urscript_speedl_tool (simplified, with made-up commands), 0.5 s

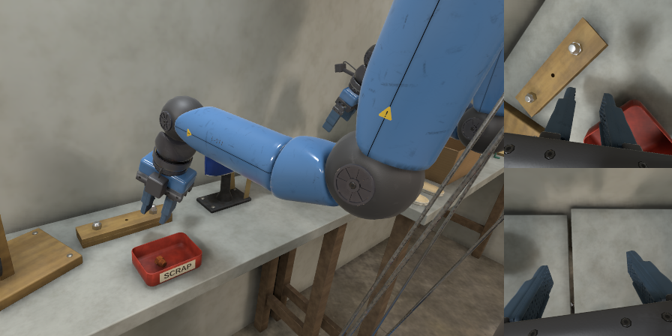R 287 238 966, -20 88 44, 68 -20 71, 94. L -159 361 566, -27 94 20, 92 32 -24, 33. Camera 431, 4 40 92, 99 -10 0

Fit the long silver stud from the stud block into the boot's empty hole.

right: speedl(in_tool([0.000, 0.000, 0.000, 0.00, 0.00, 0.00]), a=5)
right: rq_move(0)
left: speedl(in_tool([0.054, -0.036, 0.026, -0.33, -0.06, 0.58]), a=5)
left: rq_move(167)
